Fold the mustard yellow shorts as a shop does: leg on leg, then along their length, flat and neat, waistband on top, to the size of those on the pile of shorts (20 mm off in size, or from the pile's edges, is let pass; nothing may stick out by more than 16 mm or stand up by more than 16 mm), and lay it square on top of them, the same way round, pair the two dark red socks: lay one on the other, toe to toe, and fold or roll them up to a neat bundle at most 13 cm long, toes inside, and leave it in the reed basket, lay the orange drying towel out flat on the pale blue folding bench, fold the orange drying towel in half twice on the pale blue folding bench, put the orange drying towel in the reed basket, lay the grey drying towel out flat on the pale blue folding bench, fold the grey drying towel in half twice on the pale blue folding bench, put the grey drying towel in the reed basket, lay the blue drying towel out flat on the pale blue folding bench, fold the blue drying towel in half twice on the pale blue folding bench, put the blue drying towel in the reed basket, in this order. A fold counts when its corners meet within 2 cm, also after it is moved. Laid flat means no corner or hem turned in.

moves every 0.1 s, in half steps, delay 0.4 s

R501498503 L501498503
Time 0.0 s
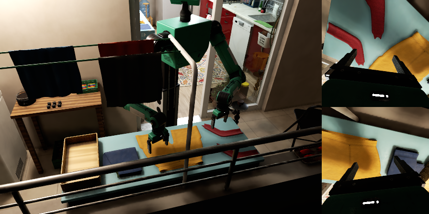C536 R497765510501600500418500443110e433711578 L599764565500600500418499442110e644718647

hold
R504498502 L503498503 B500500499
R508496501 L506498507 B500500497
R510496502500498500500 L508498508500498500500 B500500496
R511498500 L508498508 B500499496
R513498501500498500500 L509498509500498500500 B500499494
R517498501500496500500 L511498509500496500500 B500499493
R520498500 L512498512 B500500492
R522496499498496499500 L516500514500496500500 B500500491
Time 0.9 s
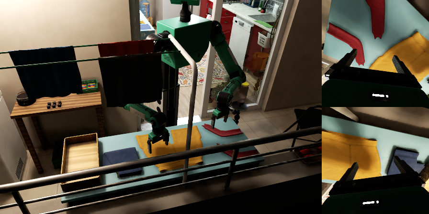C536 R497765510501600500418501443110e434711579 L599764565500600500418500442110e644718647

R526496501 L519500515500496500500 B500499489
R529498500500496500500 L519498515500496500500 B500499489
R529500498500494500500 L518498514500494500500 B500499488
R532498497500494500500 L521498516498494499500 B500499486
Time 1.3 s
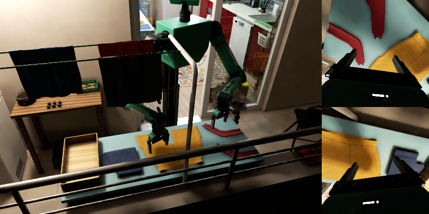C536 R497765510501600500418501443110e434712579 L599763565500600500418500442110e645718647

R534496498500494500500 L525498518498494499500 B500498486
R538496497500494500500 L525498518500494500500 B500499485
R539498496500494500500 L528498521500494500500 B500499484
R541498496500494500500 L530498522500494500500 B500499483
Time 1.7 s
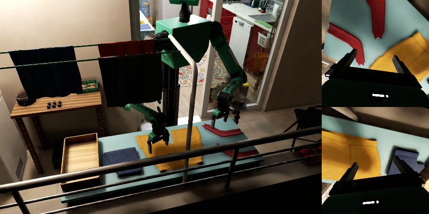C536 R497765510501600500418501443110e434714579 L599764565500600500418500442110e646719646

R545496498498492499500 L530500522500492500500 B500498482
R545498496498492499500 L530500522500492500500 B500498481
R545498496500492500500 L531498523500492500500 B500498480
R548498495500492500500 L531498523500492500500 B500498480
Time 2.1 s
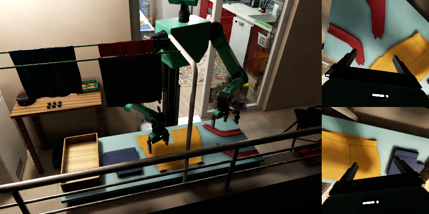C536 R497765510501600500418501443110e436716580 L599763566500600499418499442110e648719645

R551498494499492502500 L534500526500492500500 B500498479
R553498495500492500500 L536498527500492500500e528492526 B500499479
R554496496500492500500 L537498525500492500500 B500499478
R556498497498492499500 L537498525500490500500 B500498477
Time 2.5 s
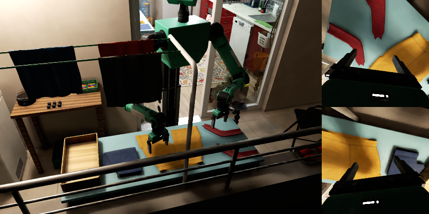C536 R497765510501600500418501443110e437718581 L599763565500600499419499442110e650719643

R555498494498490499500 L537498525500490500500 B500498477
R555498494500490500500 L536498527500492500500 B500498477
R558496493500490500500 L538498528500490500500 B500498476
R557498495500490500500 L540500529500490500500 B500498476
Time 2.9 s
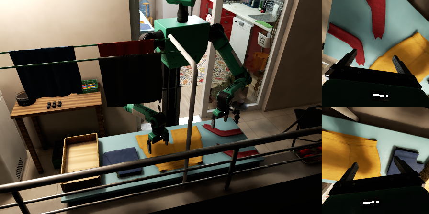C536 R497765510500600501418501443110e438720582 L599764566500600499418499442110e653718642

R559498496500490500500 L540500529500490500500 B500498476
R560498494498492499500 L540498529500490500500 B500498476
R560498494500492500500 L540498529500490500500 B500498475
R558498493500490500500 L540498529500490500500 B500498475
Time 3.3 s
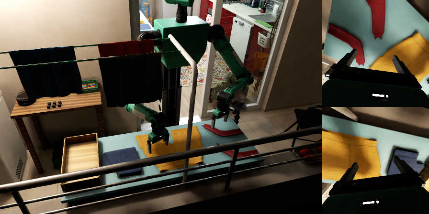C536 R497765510500600500418500443110e440721583 L599763566500600499419499442110e656717640

R558498493498490499500 L538498528500490500500 B500498476
R560498494500490500500 L538500528500490500500 B500498476
R560498494500490500500 L539498526500490500500 B500498476
R557498495500490500500 L540498529500490500500 B500498475
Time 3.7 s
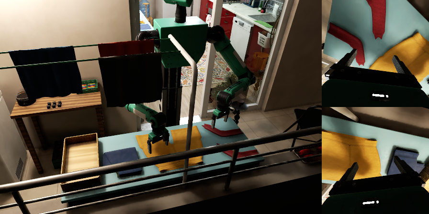C536 R498765510500600500418500443110e442721585 L599764566500600499419499442110e658715639

R555498494498490499500 L538498528500492500500 B500498476
R557498495498490499500 L538500528500492500500e529478528 B500498476
R555498494500492500500 L536498527500490500500 B500498476
R555498494500492500500 L536498527501490498500 B500498476
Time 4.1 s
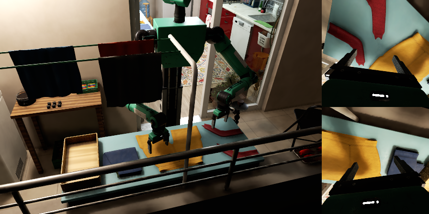C536 R498765510500600500418500443110e444721586 L599764566499600499419499442110e661713637

R555498494500490500500 L537498525500490500500 B500498477
R552498492500490500500 L534498526500492500500 B500498478
R551498494498492499500 L532498525500492500500 B500498478
R551498494499492497500 L533498524500492500500 B500498479
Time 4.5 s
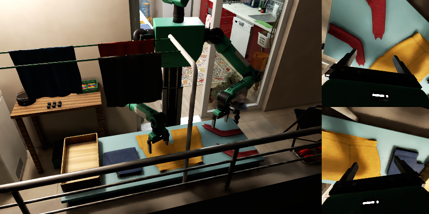C536 R498765510500600500418500443110e445720587 L599764566499600499419499442110e665708634

R548498495501492498500 L533498524500492500500 B500498479
R545498496500492500500 L529498524500492500500 B500498480
R544498493500492500500 L529498524501492498500 B500498480
R542498495500492500500 L528498521500492500500 B500499482
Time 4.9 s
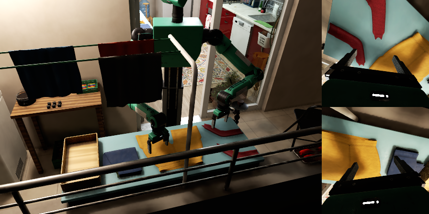C536 R498765510500600500418500443110e447719589 L599764566499600499418499442110e667704631

R541498496498494499500 L526498520500492500500 B500499483
R539498496498494499500 L526498520500494500500 B500499483
R537498497500494500500 L524498519500494500500 B500498484
R534498498500494500500 L523498517498494499500 B500498485
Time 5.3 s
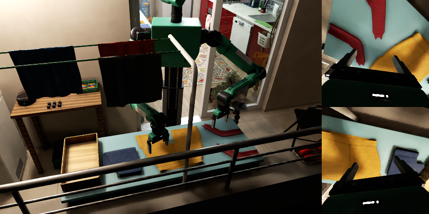C536 R498765510501600500418501443110e449717590 L599764566500600500418499442110e669699628

R531498499500494500500 L521498516498494499500 B500499485
R529498498500494500500 L519496515500494500500 B500499486
R529498498498494499500 L517498516 B500499488
R525498498498496499500 L518498514501496498500 B500499489
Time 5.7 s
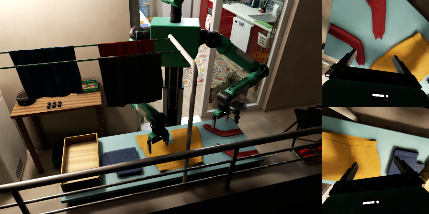C536 R498765510500600500418500443110e451716591 L600764566499600500419499442110e671693625

R521498498500496500500 L514498513500496500500 B500499490
R521498498 L512498512500496500500 B500499491
R518498499500498500500 L511498509 B500500492
R513498499500498500500 L509498509500498500500 B500500493
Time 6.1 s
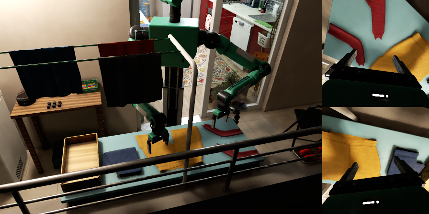C536 R498765510500600500418500443110e452714592 L599764566499600499418499442110e672687621

R511496500500498500500 L508498508500498500500 B500499494
R508496501498498499500 L506498507500498500500 B500499496
R504498502 L501496507 B500500497
R504498502500498500500 L502496505 B500500498
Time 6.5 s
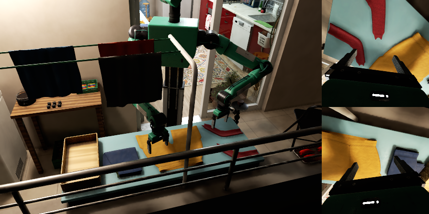C536 R498765510500600500418500443110e453713593 L599764565499600500418499442110e672684619

hold
hold
hold
hold
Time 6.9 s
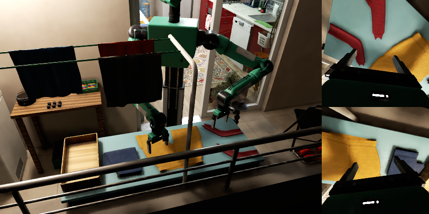C536 R497765510501600500418500443110e453713593 L599764566499600500418499442110e672683618

hold
R498496504e502502496 L499496502e501504498
Re501510494 L499496502e502508496
Re501514494 Le503512497
Re499518493 Le504514495
Re500522491 Le504514495
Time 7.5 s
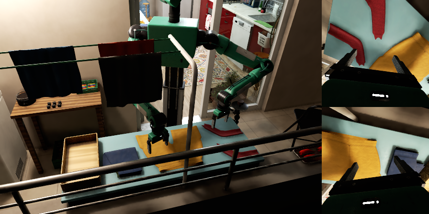C536 R498765510500600500418500443110e453713593 L599764566499600500418499443110e672682618

Re500526491 Le504518495
Re500526491 Le506518496
Re499526488 Le506520496
Re499528488 Le504520495
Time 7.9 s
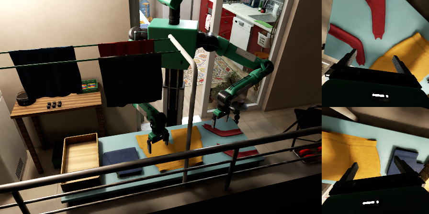C536 R498765510500600500418500443110e452716592 L600763566499600500418499443110e673684618

Re500528489 Le505520494
Re500526489 Le504522495
Re500526489 Le504522495
Re501526487 Le504522495
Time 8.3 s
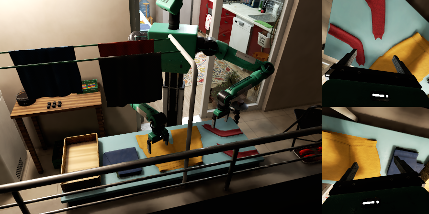C536 R498765510500600500418500443110e451724591 L599763566499600500418499443110e675688617

R499498502e501524487 Le504522495
Re502520490 L497498501e502520496
Re503516493 Le502516496
hold
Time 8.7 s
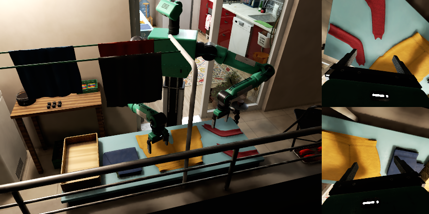C536 R498765510500600500418500443110e451731589 L600763566499600500418499443110e677692616

R498500504e502506495 L498500504e500512500
hold
hold
hold
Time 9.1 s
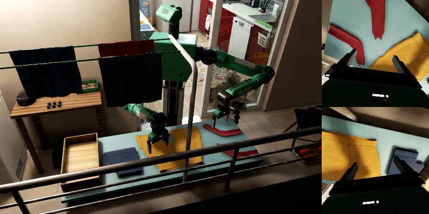C536 R498765510500600500418500443110e451734588 L599763565499600500418499443110e677694616

hold
R504500521500502500497 L495500491500502500497
R510502542500504500492 L490502478500504500492
R517506560500504500500e493530525 L484506467500504500500
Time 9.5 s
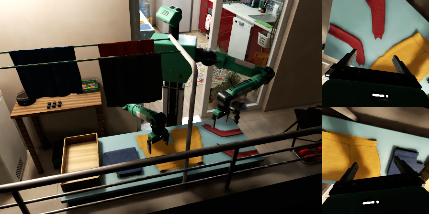C536 R498765510500600500418500443110e451736587 L599763566499600500418499443110e677695616

R523506571500504500495e479524523 L481508459500506500495
R525508577500506500500e468514518 L480508456498506499500
R526508579500508500495e463508514 L481508454498506499495
R528508580500508500500e466504511 L480508456500508500500
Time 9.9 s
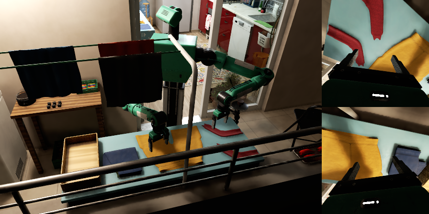C536 R499765514500600500417500444102e450738590 L598764563499600500417499444102e676699614

R529508577503506499494e471500507 L479508458500508500494
R532510576503506499500e475494502 L478510460498506499500
R532510576502506501495e477492498 L478510460498506499495
R534510576500508500500e483488495 L479510462501508498500
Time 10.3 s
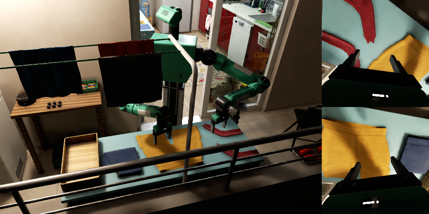C536 R505767530500600499414499448092e444742595 L595766553499600500415499448092e670711609

R536510573501508498494e486486492 L479510464500508500494
R537510569501508498500e493484486 L477512468498508499500
R539512570502508501494e499482482 L475512472498508499494
R542512569502508501500e507480479 L475512473500506500500
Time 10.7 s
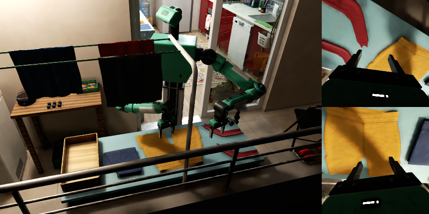C536 R513769548499600499412499453081e436741596 L590769542499600500412500453081e661721600

R544512568501506498497e512478477 L474512475500506500497
R546514564501506498500e519476476 L475514478498508499500
R546514564501508498496e531490485 L474514480498508499496
R547514562500508500500e538502493 L473514482500506500500
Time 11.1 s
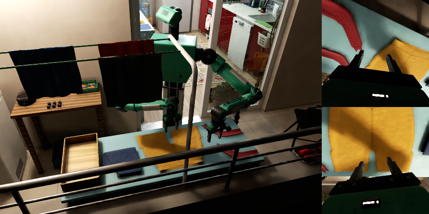C536 R520772561499600499409499458069e436739593 L585771536500600500409500458069e656724596

R549514561500506500496e542498488 L475514482500506500496
R553514558500506500500e547502492 L475514482498508499500
R553518558501506498497e552516506 L475516482500508500497
R554518557501508498500 L474518484499506502500
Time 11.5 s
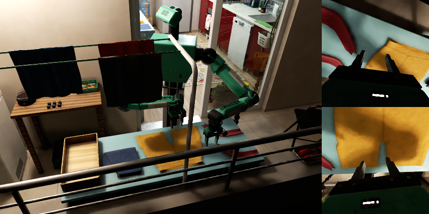C536 R531775575500600500407500463062e440735589 L580775530500600500407500463062e650728591

R554518555500508500496 L473518486499506502496
R557520554500506500500 L475518487498506499500
R558520552500506500496 L474516489498508499496
R558520548500506500500 L475518491500508500500
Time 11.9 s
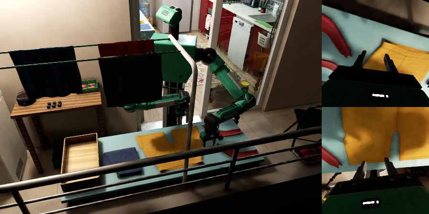C536 R543779588500600500405500468055e450737588 L575779526500600500405500468055e644731587

R557518545498506499500 L475518493500506500500
R544514533499506497500 L481512494500504500500
R528508521 L487506499
R510504511 L493502501498502499500
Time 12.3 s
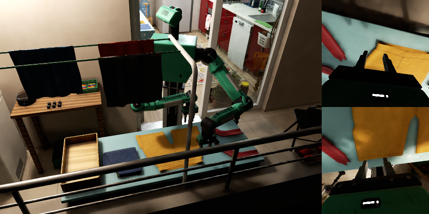C536 R556783599499600500404499473047e464742592 L569783522500600500404500473047e639734584

R502500505500500500500
L499498502500500500500
hold
R497498501
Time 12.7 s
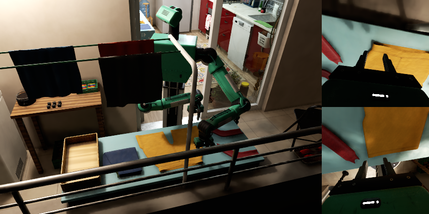C536 R566787606500600500403500477047e474745597 L565786521500600500403500476047e635735583

hold
L498496504
R497496503 L498496505
hold
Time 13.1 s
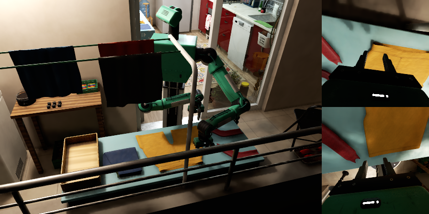C536 R566787607500600500403500477047e474745597 L565787521500600500403500477047e635735583

hold
hold
R502512501500500500497 L497510501500500500497
R506526501 L497524501500500500494
R511538500500500500497e506504505 L497538501
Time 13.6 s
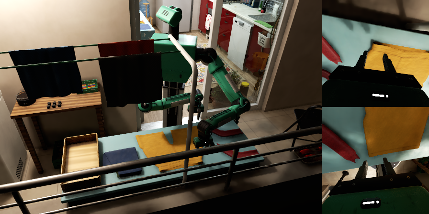C536 R566786607500600500403500477047e474745597 L565786521500600500403500477047e635735583

R513546501500500500496e506504507 L498546499
R508552501e504510511 L499552502
R504552502e499512513 L499550502
R499538502499500497500 L499536502
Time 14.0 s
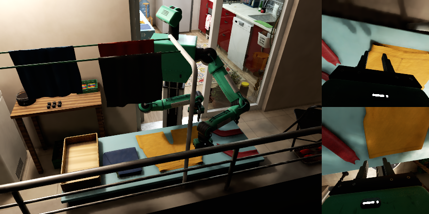C536 R567791607499600500403500477041e475746598 L565790521500600500403500477041e634736583

R497522501 L499522502
R499510502
hold
hold
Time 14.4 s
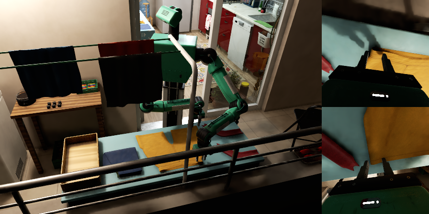C536 R569802606499600500403500477040e476748600 L565802521500600500403500477041e632740585

hold
hold
hold
hold
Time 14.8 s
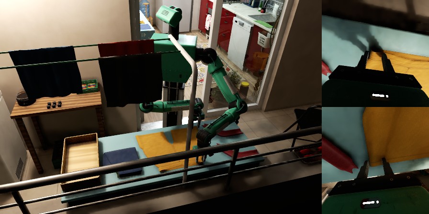C536 R569804606500600500403500477040e475749601 L565804521500600500403500477041e632740585

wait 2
L497500501
R498502504 L497502501
R498504504 L498504504
R499504502 L498504504
R499504502 L499504502
R499504502 L499504502
R499504502 L499504502
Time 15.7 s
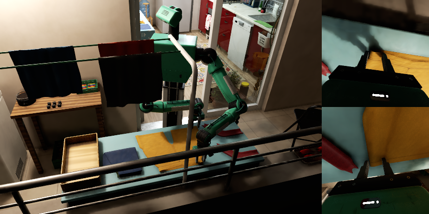C536 R569804606500600500403500477040e475749601 L565804520500600500403500477041e632741585

R499504502 L499504502
hold
hold
hold
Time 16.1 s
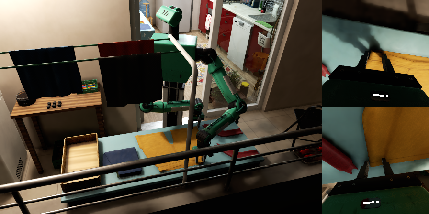C536 R569805606500600500403500477040e476749601 L565805521500600500403500477041e631741586

hold
R499504502500500500495 L499504502500500500495
hold
R499502502
hold
R499502502501500498496 L501504503499500497495
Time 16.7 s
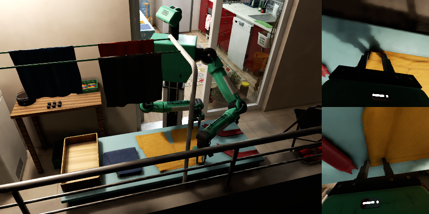C536 R569805606500600500403500477040e476749601 L565805521499600500403499477041e631741586

R499504502
L501504503501500498500
hold
R499502502501502498495 L503504503501500498496
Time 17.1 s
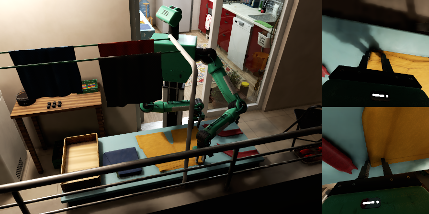C536 R569805606499600500403499477032e476749601 L564805520499600500403499477031e631741586

hold
R499504502
hold
R499504502500500500496 L501504503501500498496
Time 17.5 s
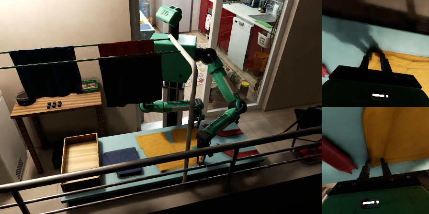C536 R569805606499600500403499477027e476749601 L564805520499600499403499477027e631741586

hold
hold
R499502502
R499502502499500497495 L501504503501500498495
R499504502
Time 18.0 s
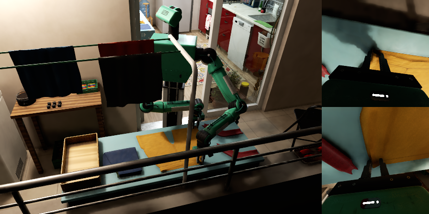C536 R569805606499600500403500477024e476749601 L564805521499600500403499477024e631741586

hold
hold
R499504502500500500496 L503504503501500498496
hold
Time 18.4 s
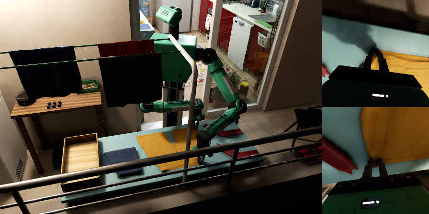C536 R569805606500600500403500477019e476749601 L564805521499600500403499477019e631741586

hold
L501506503
R499502502501500498495 L501506503498500499495
L501504503
R499504502 L504504502501500498500
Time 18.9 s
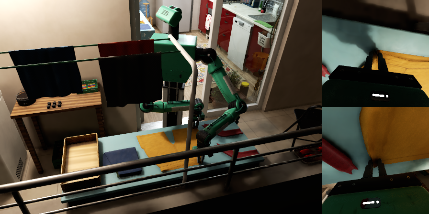C536 R569805606500600500403500477016e476749601 L564805521499600500403499477016e631741585

hold
R499504502500500500496 L501504503501500498497
L501504503501500498497
hold
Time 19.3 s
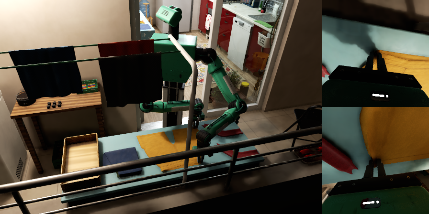C536 R569805606500600500403500477012e476749601 L564805521499600499403499477012e631741586

hold
R498504504500500500496 L501504503498500499497
hold
hold
hold
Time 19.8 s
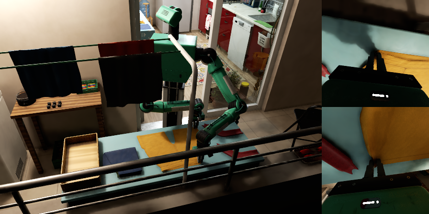C536 R569805606500600500403500477010e476749601 L564805521500600500403500477009e631741585

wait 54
R497492501502500496500 L501496503501498498500
R495478502 L499490502502498496500
R489464500502500495500 L496480498501500494500
R487452501501500492500 L492472499500500491500
